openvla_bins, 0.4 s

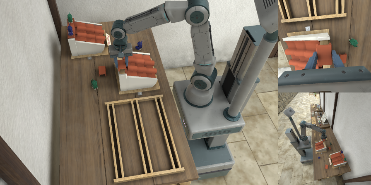R -92 -148 1380, -1 62 78, -98 13 -11, 41. Base. Camera 1169, 1 -62 -79

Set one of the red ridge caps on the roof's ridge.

127 133 133 130 128 128 70 128 128 128
